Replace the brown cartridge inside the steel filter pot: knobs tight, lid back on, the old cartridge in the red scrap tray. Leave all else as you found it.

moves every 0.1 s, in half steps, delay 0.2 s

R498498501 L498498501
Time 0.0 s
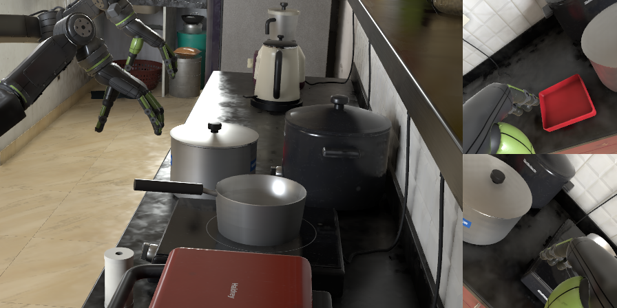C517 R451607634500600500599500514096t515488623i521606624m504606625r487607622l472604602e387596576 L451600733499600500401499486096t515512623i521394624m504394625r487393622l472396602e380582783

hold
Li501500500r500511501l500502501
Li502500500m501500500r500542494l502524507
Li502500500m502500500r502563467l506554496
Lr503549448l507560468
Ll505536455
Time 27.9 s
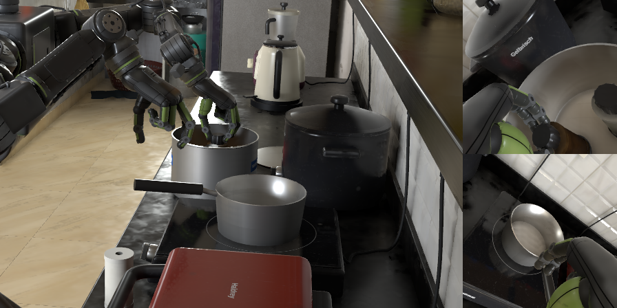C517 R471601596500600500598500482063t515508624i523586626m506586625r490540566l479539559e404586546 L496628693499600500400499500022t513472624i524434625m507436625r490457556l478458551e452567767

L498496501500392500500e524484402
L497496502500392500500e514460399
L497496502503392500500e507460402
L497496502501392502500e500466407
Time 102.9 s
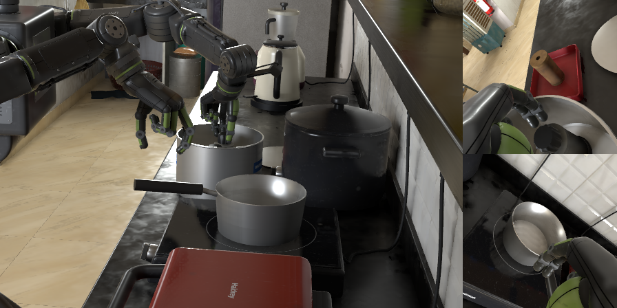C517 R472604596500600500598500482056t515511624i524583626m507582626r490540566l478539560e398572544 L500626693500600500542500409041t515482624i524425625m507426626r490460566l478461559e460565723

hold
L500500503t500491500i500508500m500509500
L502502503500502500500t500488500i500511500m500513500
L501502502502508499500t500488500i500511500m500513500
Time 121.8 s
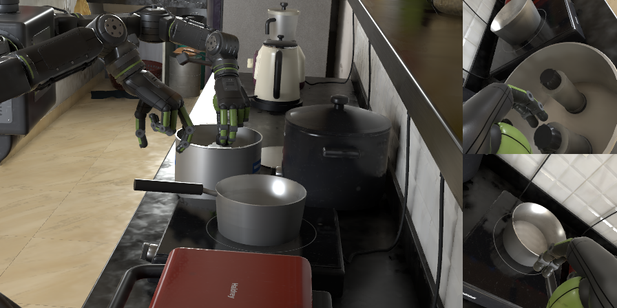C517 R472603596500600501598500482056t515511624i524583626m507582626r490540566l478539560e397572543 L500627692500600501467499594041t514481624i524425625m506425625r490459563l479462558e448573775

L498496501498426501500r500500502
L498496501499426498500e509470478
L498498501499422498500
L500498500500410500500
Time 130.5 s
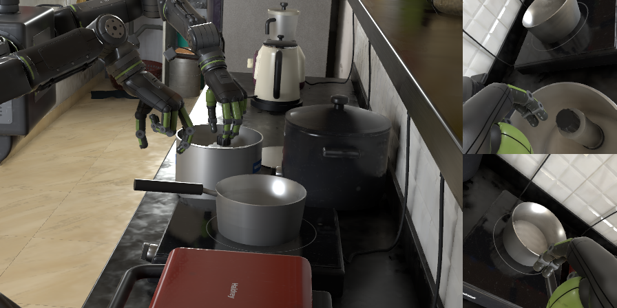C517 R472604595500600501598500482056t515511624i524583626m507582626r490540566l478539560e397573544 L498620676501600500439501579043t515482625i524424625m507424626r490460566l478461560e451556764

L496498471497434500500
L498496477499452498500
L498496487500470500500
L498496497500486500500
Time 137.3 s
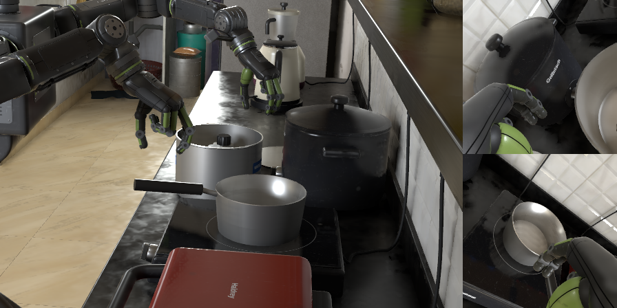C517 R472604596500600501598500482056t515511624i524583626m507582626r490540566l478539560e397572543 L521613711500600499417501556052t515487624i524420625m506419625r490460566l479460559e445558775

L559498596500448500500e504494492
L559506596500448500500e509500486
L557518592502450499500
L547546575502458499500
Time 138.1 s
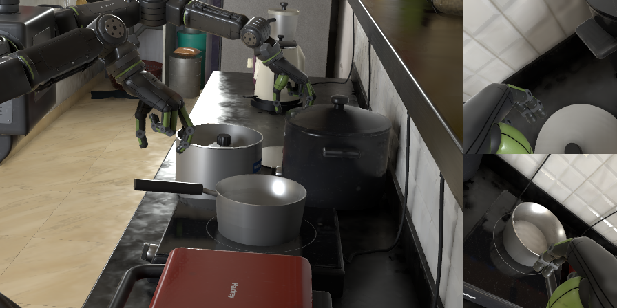C517 R472604596500600500598500482056t515511624i524583626m507582626r490540566l478539560e397572543 L544625746500600499400500492052t515487624i524420625m506419625r490460566l479460559e448562772

L497552500
L497528500
hold
hold
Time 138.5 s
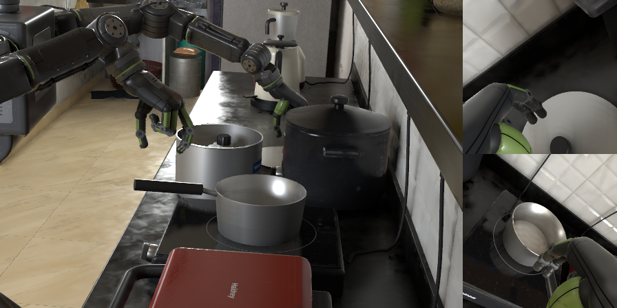C517 R472604596500600500598500482056t515511624i524583626m507582626r490540566l478539560e397572543 L545640747500600500400500491052t515487624i524420625m506419625r490460566l479460559e451569771

hold
L496510501t500495500i500505500m500505500
L496522501
L494532502t500495500i500505500m500505500
L494534502t500496500i500505500m500505500
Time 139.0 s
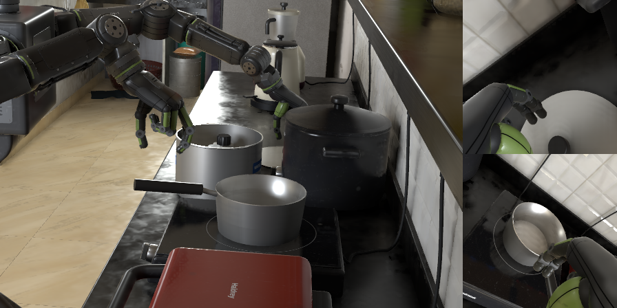C517 R472604596500600500598500482056t515511624i524583626m507582626r490540566l478539560e397572543 L544642747500600500400500491047t515485624i524423625m506422625r490460566l479460559e451571770

L494532502t500497500m500505500
L496524501t500496500i500504500m500505500
L497512500i500504500m500505500
Lt499496500i500504500m500505500
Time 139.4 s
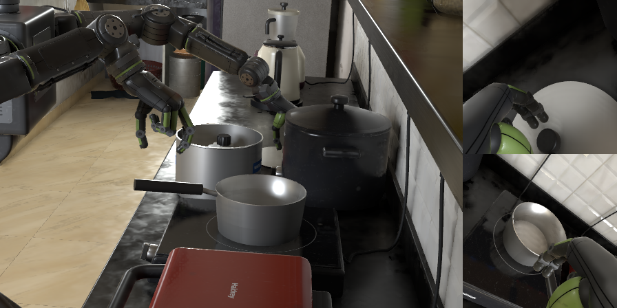C517 R472604596500600500598500482056t515511624i524583626m507582626r490540566l478539560e397572543 L544649747500600500400500491037t515480624i524428625m506428625r490460566l479460559e451574770

Lt499496500i500504500m500505500
Lt500501500i500504500m500505500
Li500504500m500502500
Li500504500m500499500
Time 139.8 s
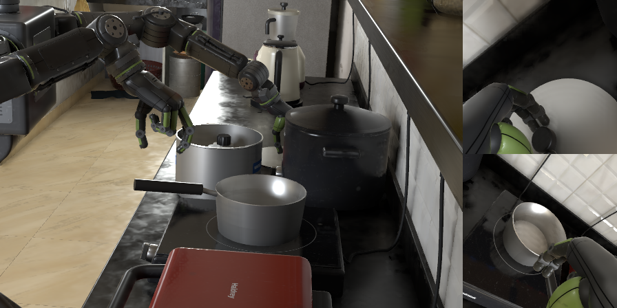C517 R472604596500600500598500482056t515511624i524583626m507582626r490540566l478539560e397572543 L544651747500600500400500491028t515477624i524433625m506434625r490460566l479460559e452575770

Li500504500
hold
Lt500490498i499504498m500506498r500500499l500500499
Lt501482497i498507498m500509497r500500497l500500497
Lt501487497i499505498m500506498l501500497
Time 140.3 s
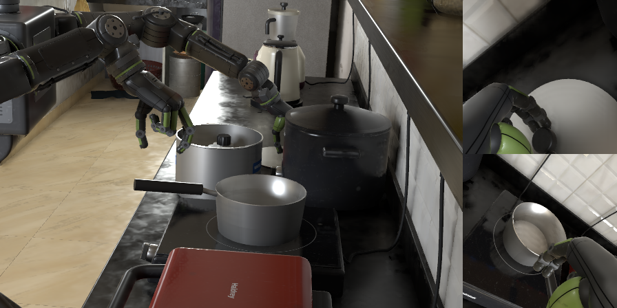C517 R472604596500600500598500482056t515511624i524583626m507582626r490540566l478539560e397572543 L544651747500600500400500491028t515479624i524438626m506434626r490460566l479460559e452575770

Lt501485497i499507498m500507498r500500497
L500496503t501481495i498509497m500509497r500500497l501499498
L498482501i498509497l500500498
L498462501t501480495i498511497m499511496r500500497l500500498
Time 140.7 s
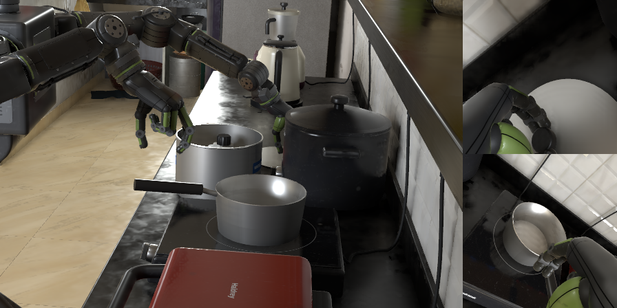C517 R472604596500600500598500482056t515511624i524583626m507582626r490540566l478539560e397572543 L544651747500600500400500491024t515476624i524438625m506436625r490460562l479460556e452575770

L498430501t502479494l500500498e496462505
L496410501t502476493i498512496m499513495r500499497l500499498
L496394501t502478494i499510496m500511495l500499498
L494390499t502476493i498511496m500512495l500499498
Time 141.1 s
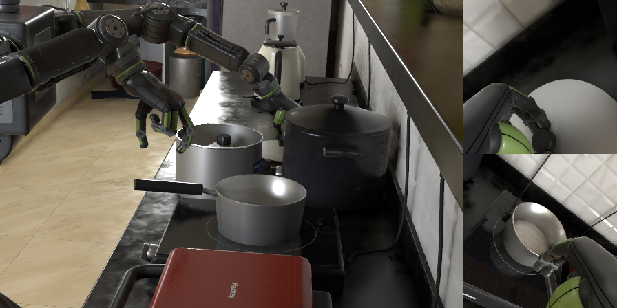C517 R472604596500600500598500482056t515511624i524583626m507582626r490540566l478539560e397572543 L544644747500600500400500491023t515476624i523439625m506437625r490460559l479460554e451571771

L482386493498502501500t502473491i498512495m500513494r500499499e483448510
L462390483498504501500t503471491m500514494l500499499e473442518
L432406463500510500500i498513496r499499499e461446532
L408428441500518500500r499499499e455452536
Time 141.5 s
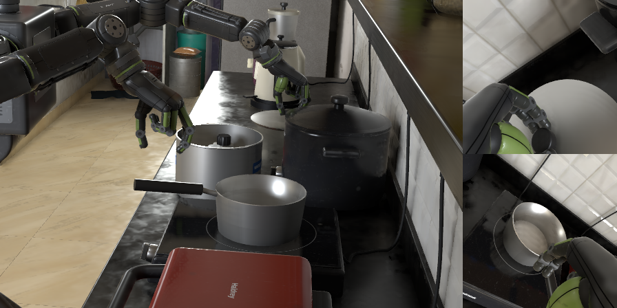C517 R472604596500600500598500482056t515511624i524583626m507582626r490540566l478539560e397572543 L543621747500600499400500492022t515476624i523440625m506437625r490459557l478459551e447560774

L398456431500520500500
L399480426501522502500
L404494422501522502500
L413502421498522501500e486486505
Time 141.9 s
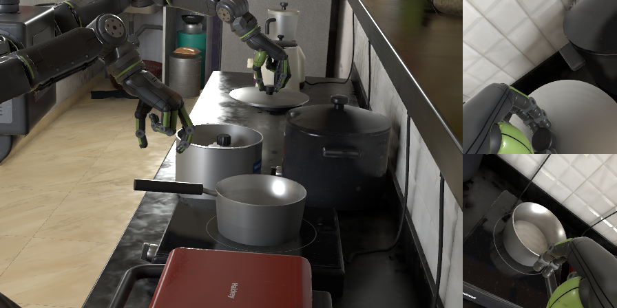C517 R472603596500600501598500482056t515511624i524583626m507582626r490540566l478539560e397572543 L523605734501600500400501504022t515475624i524439626m506437626r490458556l478458551e436549783

L423506421498522501500e496486495
L433506421498522501500e508490487
L441508419498522501500e514490479
L450510420498522501500
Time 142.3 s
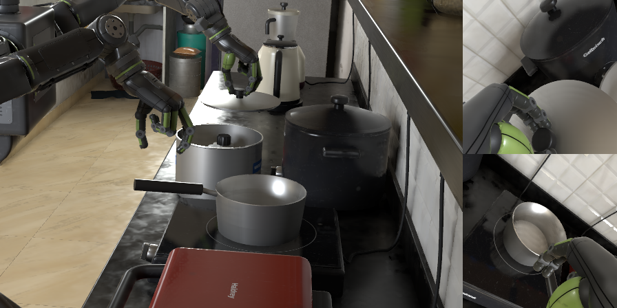C517 R472604596500600500598500482056t515511624i524583626m507582626r490540566l478539560e397573544 L507606719501600500402501518022t515475624i524439626m506437626r490458556l478458551e434547783

L459510423500520500500
L471508432500518500500
L480508447500514500500
L489504468500510500500
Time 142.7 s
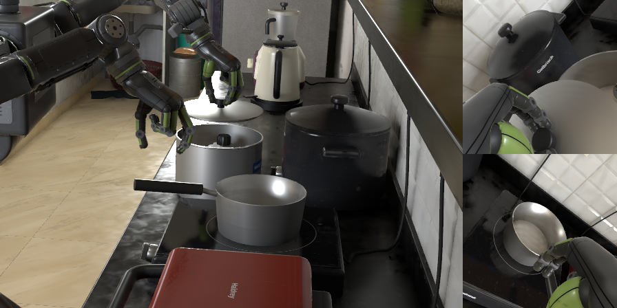C517 R472604596500600500598500482056t515511624i524583626m507582626r490540566l478539560e397572544 L496608700501600500406501535022t515475624i524439626m506437626r490458556l478458551e440545776

L493500488
L496496498
hold
hold
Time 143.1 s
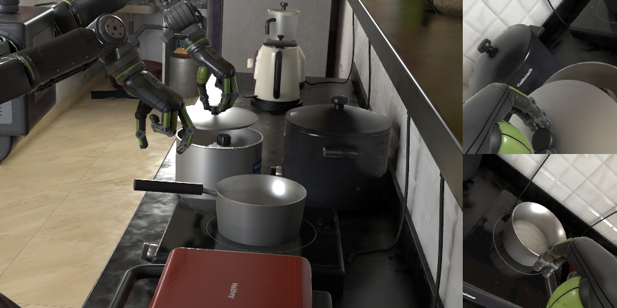C517 R472604595500600501598500482056t515511624i524583626m507582626r490540566l478539560e397572544 L494609694500600500409500540022t515475624i524439626m506437626r490458556l478458551e442545774

L502500486498500501500
L506502468e519496468
L511506452497500500500e526496455
L514506445e528498451
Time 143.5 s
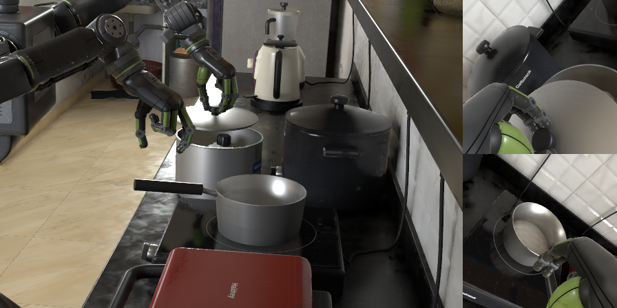C517 R472603596500600500598500482056t515511624i524583626m507582626r490540566l478539560e397572544 L494610691500600499409500540022t515475624i524439626m506437626r490458556l478458551e442545773

L510512453497500500500e526506458
L503516468e520510470
L500516487e512510483
L499514498e505508494
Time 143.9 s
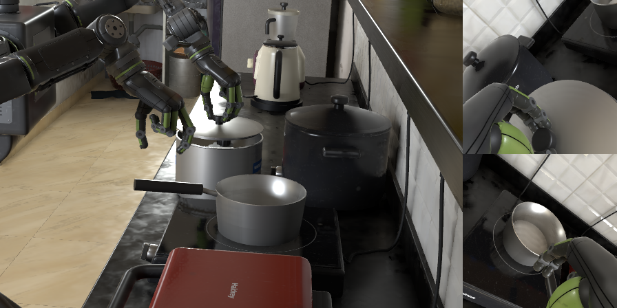C517 R472604595500600501598500482056t515511624i524583626m507582626r490540566l478539560e397572544 L497613680500600498408500540022t515475624i524439626m506437626r490458556l478458551e449546762

L498512501
L498508501
L498504501
L497506502
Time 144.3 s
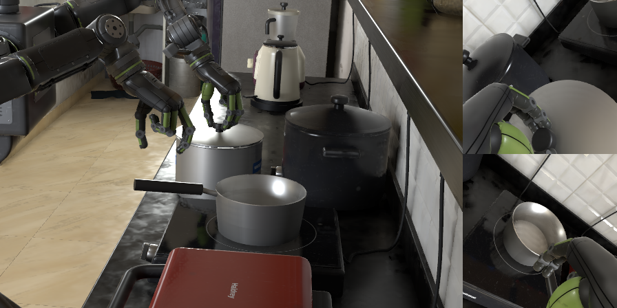C517 R472604596500600500598500482056t515511624i524583626m507582626r490540566l478539560e397573544 L497616679500600497409501540022t515475624i524439626m506437626r490458556l478458551e450547761

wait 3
L498496501500500500500
hold
Lt502472490i498512495m499515493r500499500
hold
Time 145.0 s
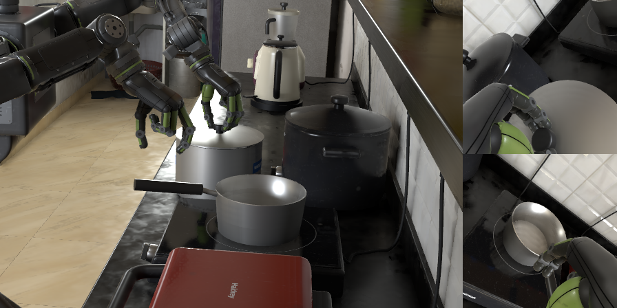C517 R472604596500600501598500482056t515511624i524583626m507582626r490540566l478539560e397573544 L497617679500600498409501540022t515475624i524439626m506437626r490458556l478458551e450548761

L497500502t501483495i499507497m500509496
L498502504t500497500i499501500m501502500r500501500
Lt500502500i500498500m501498500
L497502502t500504500i499496500m500497500
Lt500507499i500489500m500492499r500500501l500501501
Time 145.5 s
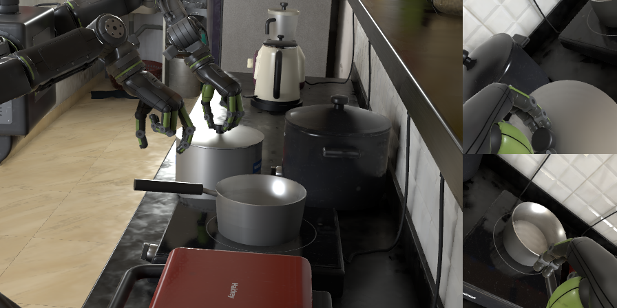C517 R472604596500600501598500482056t515511624i524583626m507582626r490540566l478539560e397572544 L497617679500600497409501540023t515476624i524439625m506436626r490457556l478458551e450548761

Lt500515500i501478500m500482499r500500503l500500503
Lt500509500i500483500m500486500r500501504l500501503
L497498502t500504500i499492500r500502507l501502505
Li499500500m500499500r500501505
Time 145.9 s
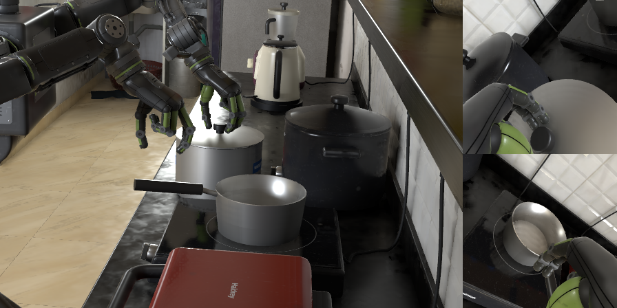C517 R472604596500600501598500482056t515511624i524583626m507582626r490540566l478539560e398572544 L497617679500600498409501540044t515484624i524426626m506426625r490458558l478459552e450548761

Lr500500505l500500503
Lr500500502l500500502
hold
L500492503r500500501
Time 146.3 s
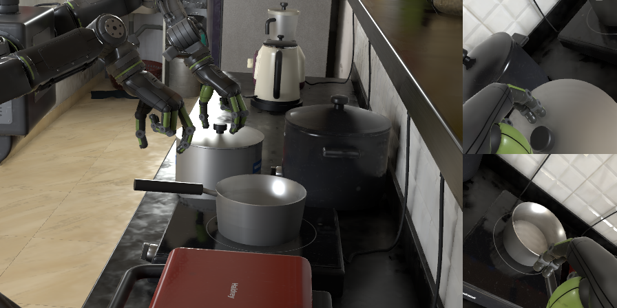C517 R472604596500600501598500482056t515511624i524583626m507582626r490540566l478539560e397573544 L497617679500600498409501540055t515488624i524418626m506418625r490460564l478460557e450548761

L498478501l501500501
L495456504503500500500
L491432504
L477418510l500501501e474458509
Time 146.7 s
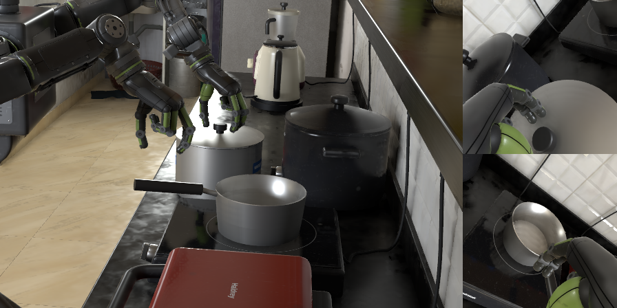C517 R472604596500600501598500482056t515511624i524583626m507582626r490540566l478539560e397573544 L497616679500600498408501540055t515488624i524418625m506418625r490460566l478460559e450547761

L457418520
L439426528503500500500
L433438531
L439452528
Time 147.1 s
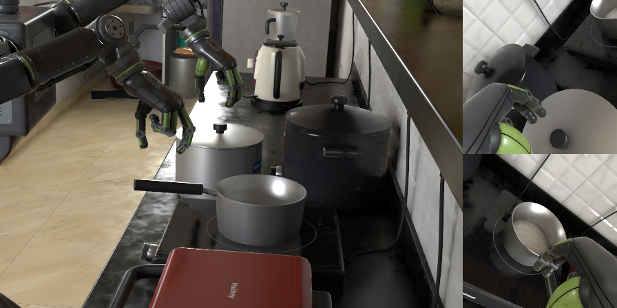C517 R472604595500600501598500482056t515511624i524583626m507582626r490540566l478539560e397572544 L491598682500600499408501540055t515488624i524418625m506418625r490460566l479461560e442538766

L454466522
L472480513
L486490505
Le494494499
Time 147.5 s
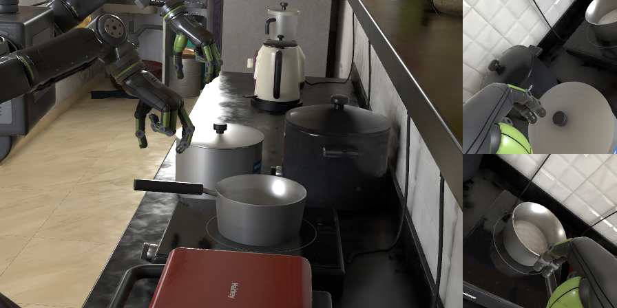C517 R472604596500600501598500482056t515511624i524583626m507582626r490540566l478539560e397572544 L481590687500600500409500540055t515488624i524418625m506418625r490460566l479461560e437535771

hold
hold
hold
hold
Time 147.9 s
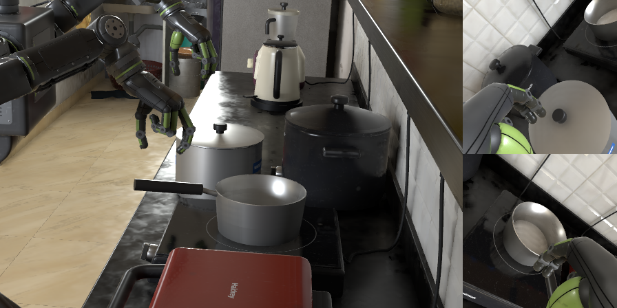C517 R472604595500600501598500482056t515511624i524583626m507582626r490540566l478539560e398573544 L479589687500600500409500540055t515488624i524418625m506418625r490460566l479461560e435534771

hold
hold
hold
hold
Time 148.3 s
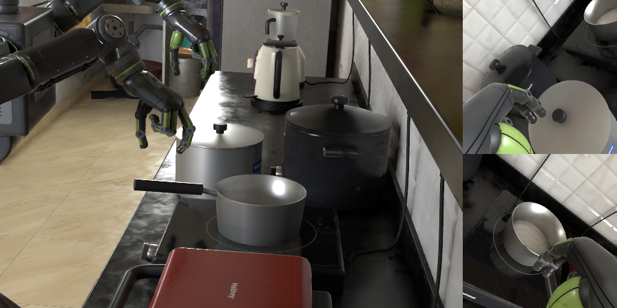C517 R472604596500600501598500482056t515511624i524583626m507582626r490540566l478539560e398573544 L479589687500600500409500540055t515488624i524418625m506418625r490460566l479461560e435534771

hold
hold
hold
hold
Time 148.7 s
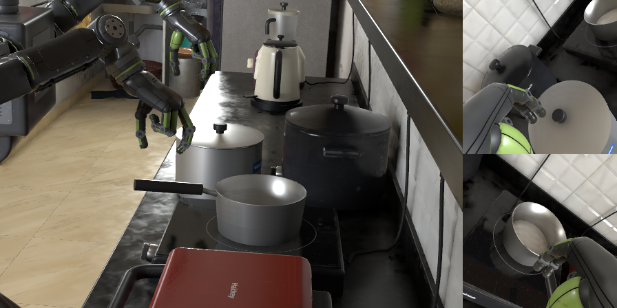C517 R472604596500600501598500482056t515511624i524583626m507582626r490540566l478539560e398573544 L479589687500600500409500540055t515488624i524418625m506418625r490460566l479461560e435534771

done
